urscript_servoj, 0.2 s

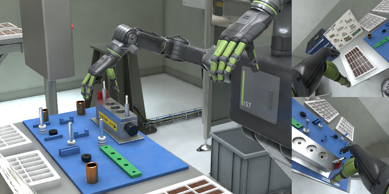R joints 135 94 -115 112 81 -75 20, 413 -453 112, 0 -2 -100, 100 -2 0, 96, tips 15 -11 123, 23 104 125, 7 106 126, -10 40 66, -21 39 59. L joints -3 137 47 108 122 -77 47, 371 208 343, 0 0 -100, -100 0 0, 96, tips 15 12 123, 21 -106 124, 4 -106 125, -13 -107 122, -28 -104 102. Torso joints 359. Base. Camera 1031 991 625, -46 -83 -32, -87 49 -1
servoj([2.3599, 1.6389, -2.0077, 1.9629, 1.4196, -1.3156, 0.3502]) # right
rq_move(0) # right
set_thumb([0.015, -0.011, 0.123]) # right
set_index([0.023, 0.104, 0.125]) # right
set_middle([0.007, 0.106, 0.126]) # right
set_ring([-0.010, 0.040, 0.066]) # right
set_little([-0.021, 0.039, 0.059]) # right
servoj([-0.0520, 2.3954, 0.8154, 1.8772, 2.1319, -1.3401, 0.8257]) # left
rq_move(0) # left
set_thumb([0.015, 0.012, 0.123]) # left
set_index([0.021, -0.106, 0.124]) # left
set_middle([0.004, -0.106, 0.125]) # left
set_ring([-0.013, -0.107, 0.122]) # left
set_little([-0.028, -0.104, 0.102]) # left
set_torso([0.359])
set_base([0.000, 0.000, 0.0000])

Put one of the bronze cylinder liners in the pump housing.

servoj([2.3701, 1.6115, -1.9780, 1.9172, 1.4497, -1.3455, 0.3245]) # right
rq_move(48) # right
set_thumb([0.015, 0.001, 0.124]) # right
set_index([0.023, 0.090, 0.126]) # right
set_middle([0.007, 0.095, 0.126]) # right
set_ring([-0.010, 0.040, 0.067]) # right
set_base([0.000, 0.000, -0.0004])
